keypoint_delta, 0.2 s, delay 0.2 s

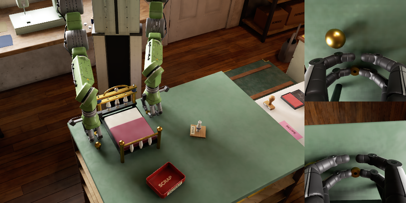R -229 1120 947, 0 100 0, -46 0 89, 10, tips 18 -18 128, 18 9 127, -18 16 130, -18 -16 130. L 33 1119 1105, 0 100 0, 46 0 -89, 10, tips 18 18 128, 18 -8 127, -18 -16 130, -18 15 130. Base. Camera 1117, 2 69 73, 100 -3 0

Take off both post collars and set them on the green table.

R500500501503500492497500505t500496501i500506502m500499498r500501498 L500500500504499493497499507t500504501i500493502m500501498r500499498 B500500500
